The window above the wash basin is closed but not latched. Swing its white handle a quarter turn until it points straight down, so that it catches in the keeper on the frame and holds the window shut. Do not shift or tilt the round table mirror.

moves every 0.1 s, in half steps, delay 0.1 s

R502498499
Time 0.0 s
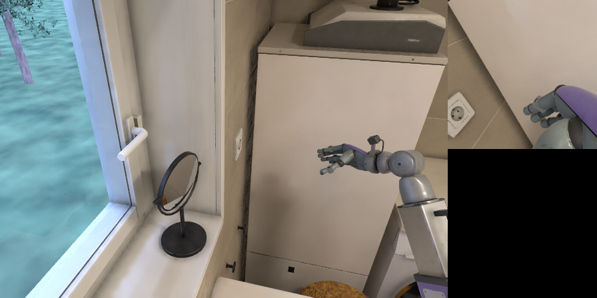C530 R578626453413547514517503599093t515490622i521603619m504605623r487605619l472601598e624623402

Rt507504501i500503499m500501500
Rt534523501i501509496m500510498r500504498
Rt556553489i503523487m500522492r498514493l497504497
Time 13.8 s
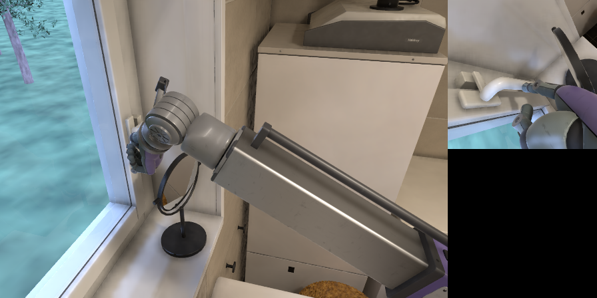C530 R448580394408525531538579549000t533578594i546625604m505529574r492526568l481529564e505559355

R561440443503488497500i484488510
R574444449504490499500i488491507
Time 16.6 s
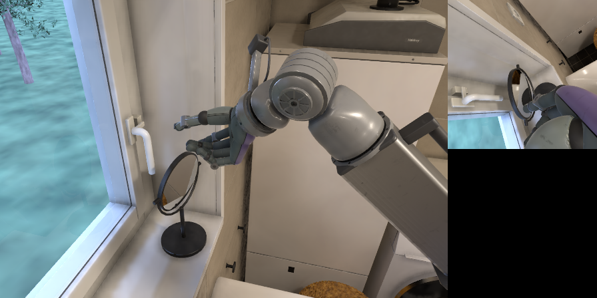C530 R487560368405527517532575559054t523520625i522605618m504573621r488556617l474547598e545544336

Rt494479497m500521499r501533498l497539496
Rm500511499r501515497l501517493
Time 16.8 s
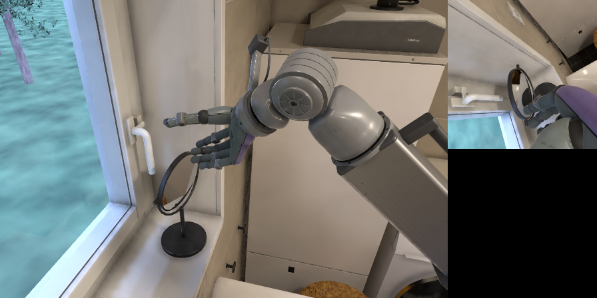C530 R487560368405527517532575559091t516495624i522604619m504598624r487595622l471592603e545544336

hold
Rr500503499
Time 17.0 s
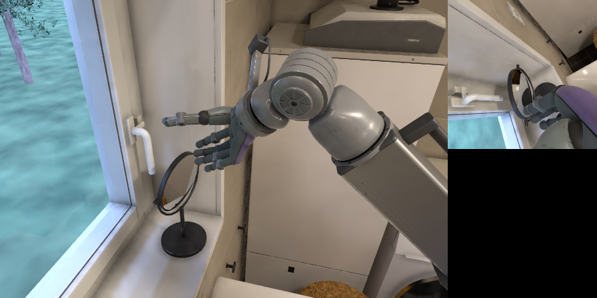C530 R487560368405527517532575559093t515491622i521604619m504604623r488604620l471600600e545544336

hold
hold
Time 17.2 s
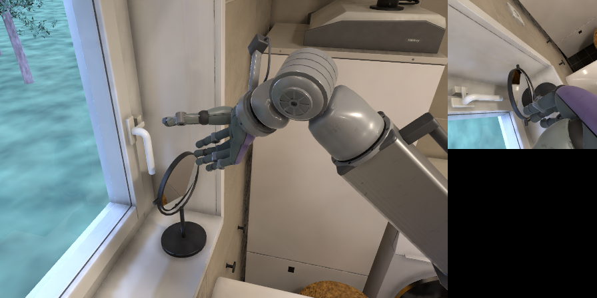C530 R487560368405527517532575559093t515490622i521604619m504605623r488606620l472601599e545544336

hold
hold
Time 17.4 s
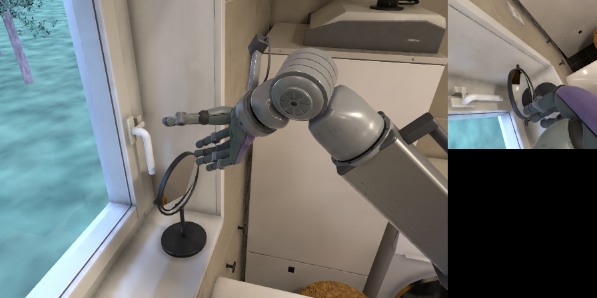C530 R487560368405527517532575559093t515490622i521604619m504605623r488606620l472601599e545544336

hold
hold
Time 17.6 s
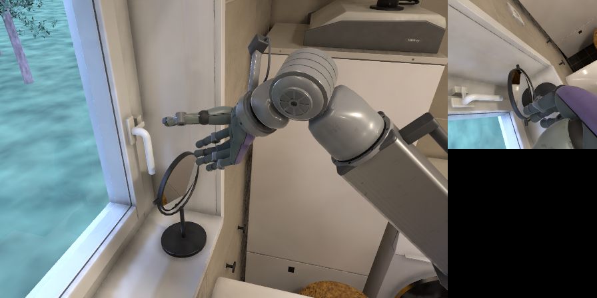C530 R487560368405527517532575559093t515490622i521604619m504605623r488606620l472601599e545544336

hold
hold
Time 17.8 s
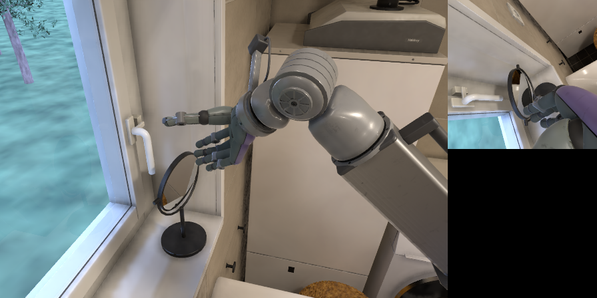C530 R487560368405527517532575559093t515490622i521604619m504605623r488606620l472601599e545544336

done
